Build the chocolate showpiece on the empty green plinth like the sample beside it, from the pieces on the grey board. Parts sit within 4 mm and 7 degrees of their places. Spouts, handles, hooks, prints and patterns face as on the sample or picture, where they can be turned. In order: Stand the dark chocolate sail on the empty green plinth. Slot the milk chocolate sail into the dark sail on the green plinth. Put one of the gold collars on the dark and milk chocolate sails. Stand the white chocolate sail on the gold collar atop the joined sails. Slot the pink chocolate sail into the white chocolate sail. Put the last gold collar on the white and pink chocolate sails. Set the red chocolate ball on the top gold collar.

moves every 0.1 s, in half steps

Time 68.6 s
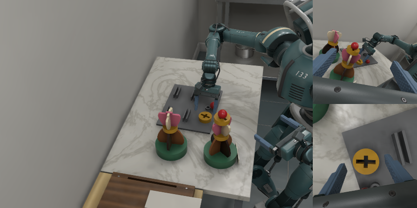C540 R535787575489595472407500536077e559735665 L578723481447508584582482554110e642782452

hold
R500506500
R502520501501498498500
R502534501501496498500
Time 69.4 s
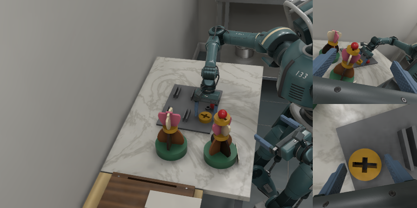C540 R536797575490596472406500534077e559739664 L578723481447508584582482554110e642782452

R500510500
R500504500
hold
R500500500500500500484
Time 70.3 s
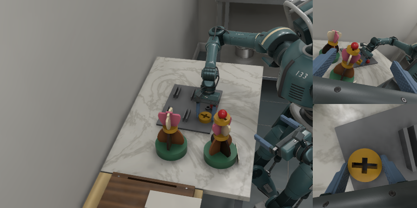C540 R536798575490596472406500535062e559739664 L578723481447508584582482554110e642782452

R500476500500502500500
R498450499500506500500
R495426496500516500500
R492414493500528500500
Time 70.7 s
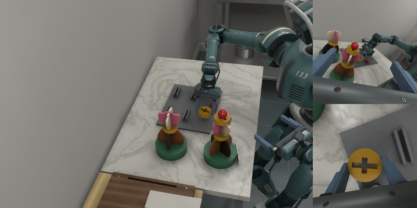C540 R535787575488596473409500542062e559736664 L578723481447508584582482554110e642782452

R487408489500534500500
R483408484498536499500e479464472
R475412475498538499500e472458463
R470416468500538500500
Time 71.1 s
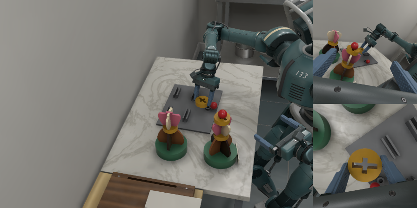C540 R531769571481595477424501564062e554729659 L578723481447508584582482554110e642782452

R464424462501536498500
R458426455500536500500
R455436452500536500500
R450442448500536500500
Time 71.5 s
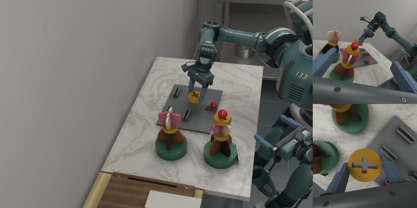C540 R522754562477596483443501582062e547722646 L578723481447508584582482554110e642782452

R446450442498536499500
R445456439499536502500
R443460438499536502500
R443462438500536500500
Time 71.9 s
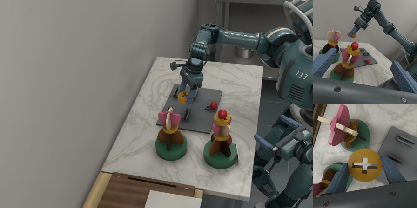C540 R511746551473596489463501593062e543715628 L578723481447508584582482554110e642782452

R443464438500536500500
R441466438499536502500
R442478436499536502500
R448492443499532502500
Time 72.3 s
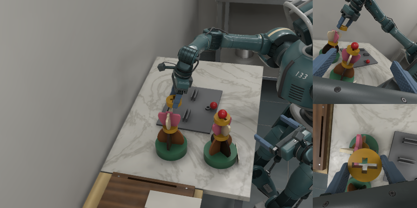C540 R500740538471596496489501599062e543709607 L578723481447508584582482554110e642782452

R462514459499522502500
R478526480499510502500
R491524496
R498510499
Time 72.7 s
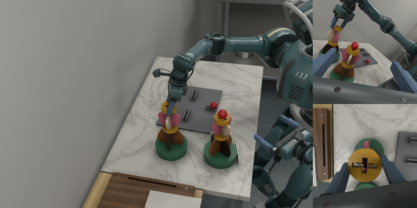C540 R494743533470595499499501600062e545710598 L578723481447508584582482554110e642782452

hold
hold
R500500500
R498502499502498501500
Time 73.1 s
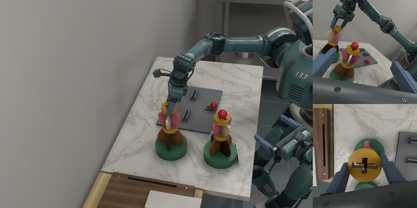C540 R494744532470595499499501600062e545710598 L578723481447508584582482554110e642782452

R499506497504496501500
R501508498
R500510500
R499510502
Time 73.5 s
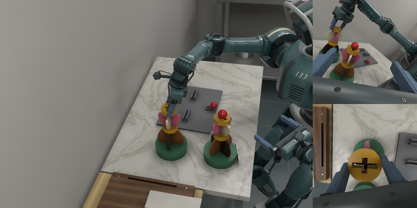C540 R494745532469595500497499600062e545711598 L578723481447508584582482554110e642782452

R502512501
R502512501
R500510500
R500510500
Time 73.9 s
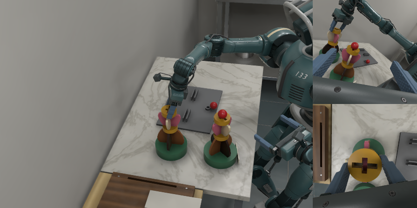C540 R494748532469595500497499600062e544712599 L578723481447508584582482554110e642782452

hold
hold
R500500500
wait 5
R500500500500500500513
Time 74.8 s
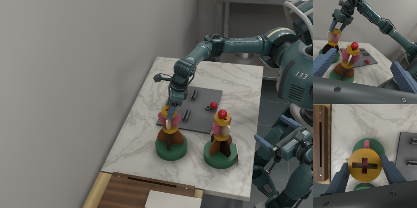C540 R494748532469595500497499600062e544713599 L578723481447508584582482554110e642782452

hold
hold
hold
R500488500
